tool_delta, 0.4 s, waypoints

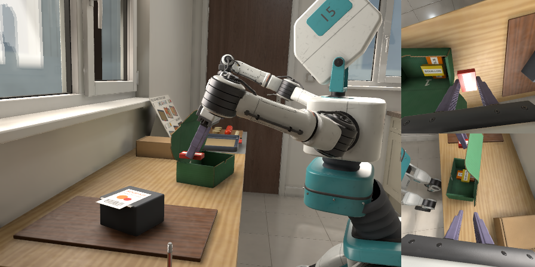R 79 164 1500, -16 91 -38, -91 1 41, 30. L -18 250 1124, -40 91 10, -27 -1 -96, 47. Base. Camera 1163, 1 16 99, 100 -3 0

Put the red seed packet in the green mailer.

R500500500 L515344504506500512496 B500500500
